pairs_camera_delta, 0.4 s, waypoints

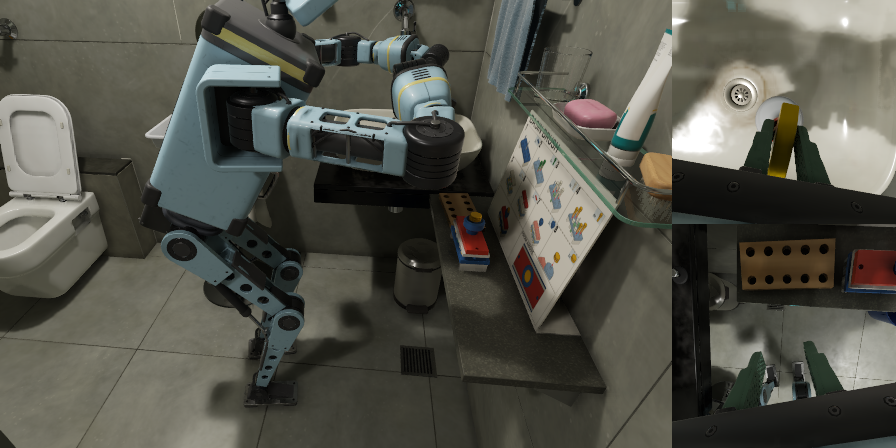R 208 -163 1020, 20 78 59, 19 56 -81, 44. L 326 -378 1414, 8 66 75, 93 21 -29, 23. Base. Camera 603, 1 -82 -57

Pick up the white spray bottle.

R: position x=+0 y=+0 z=+0 | L: position x=+0 y=+0 z=+0 rotation rx=+0.0 ry=+0.1 rz=+0.0 grip=-23 | base forward=+0 left=+0 turn_left=+0.0
